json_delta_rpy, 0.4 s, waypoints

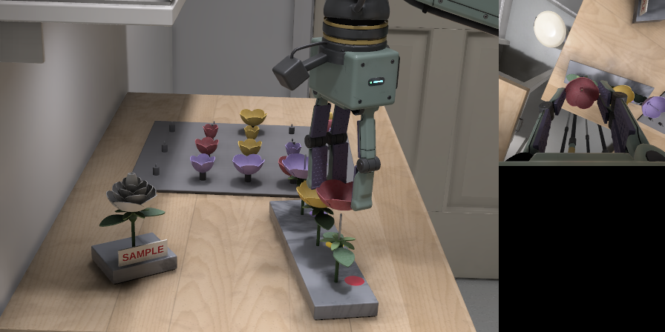R 605 327 990, 0 0 -100, 46 -89 0, 55. Base. Camera 702 1134 1327, 0 -93 -37, -100 -1 3

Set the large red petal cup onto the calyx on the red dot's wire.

{"arm": {"position": {"x": 0.0, "y": -1.0, "z": -2.8}, "grip": 0.44}, "base": {"forward": -0.1, "left": 0.0, "turn_left": 0.0}}
